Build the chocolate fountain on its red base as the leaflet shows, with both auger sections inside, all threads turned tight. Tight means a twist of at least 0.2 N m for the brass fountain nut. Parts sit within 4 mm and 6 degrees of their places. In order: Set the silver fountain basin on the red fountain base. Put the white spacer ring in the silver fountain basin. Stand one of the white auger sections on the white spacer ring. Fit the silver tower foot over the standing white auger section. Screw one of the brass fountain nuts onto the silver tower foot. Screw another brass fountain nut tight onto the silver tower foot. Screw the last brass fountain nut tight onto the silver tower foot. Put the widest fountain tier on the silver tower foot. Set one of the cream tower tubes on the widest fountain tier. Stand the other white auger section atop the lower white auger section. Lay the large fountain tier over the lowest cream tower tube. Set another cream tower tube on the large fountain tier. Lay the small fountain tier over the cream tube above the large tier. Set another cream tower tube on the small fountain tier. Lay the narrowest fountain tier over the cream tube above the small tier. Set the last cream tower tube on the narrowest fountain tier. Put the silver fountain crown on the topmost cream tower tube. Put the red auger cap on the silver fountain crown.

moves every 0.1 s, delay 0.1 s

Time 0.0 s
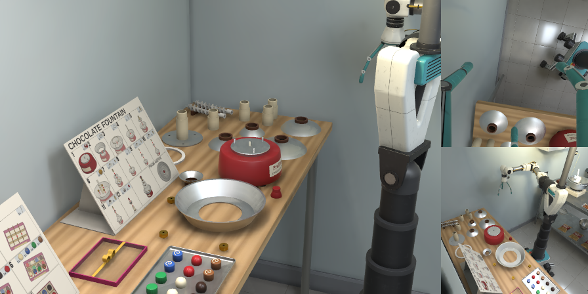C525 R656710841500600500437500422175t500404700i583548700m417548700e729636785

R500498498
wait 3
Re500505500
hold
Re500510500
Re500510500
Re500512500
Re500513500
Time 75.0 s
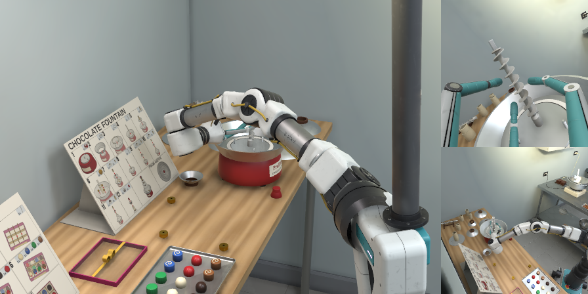C525 R529722783569501572536586464057t500466699i532518700m471516699e536672678

Rm499501500
hold
hold
hold
hold
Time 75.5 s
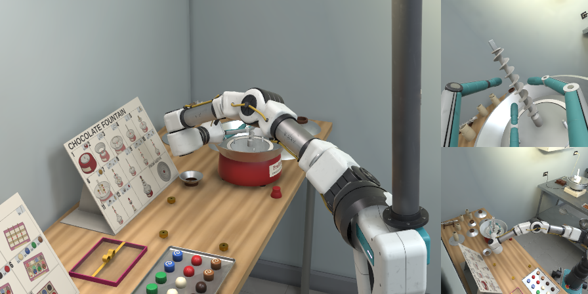C525 R529722783569501572536586464058t500465700i531518700m469517699e536672678

R499496495
R496494492
R490491486
R486487481
R480483475
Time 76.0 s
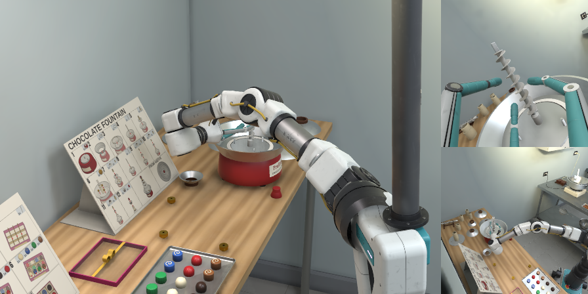C525 R527721781569501572536586464058t500465700i531518700m469517699e535671678

R475479470
R471475466
R469474464
R473476468
R479481474
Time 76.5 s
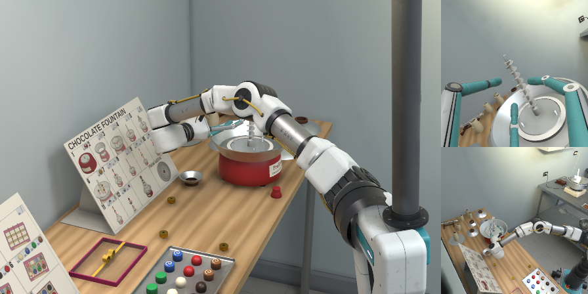C525 R516713770569502572536586464058t500465700i531518700m469517699e531665673

R488487484
R495493491
hold
hold
hold
R501495496498500502500t500497500i502501500m498501500
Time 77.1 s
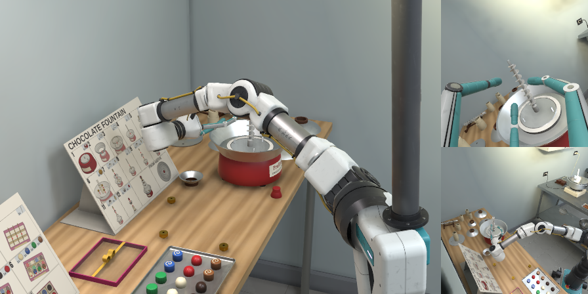C525 R511710765569502572536586464058t500465700i531518700m469517699e528663670

R501491492496500504500t500494500i504502500m496503500
R500485487493500507500t500495500
R499480481490500510500e518480504
R497474476487500513500e526475505
R496471472484500516500e528473505
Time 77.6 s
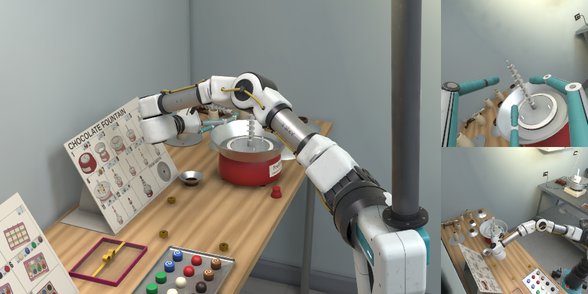C525 R511707762569510572531585458067t500460700i534520700m466520699e532657670

R496468470482500518500e528468500
R496467468481500518500e527469497
R496466468481500518500
R496466468481500518500e524477497
R496467469481500518500e523479496
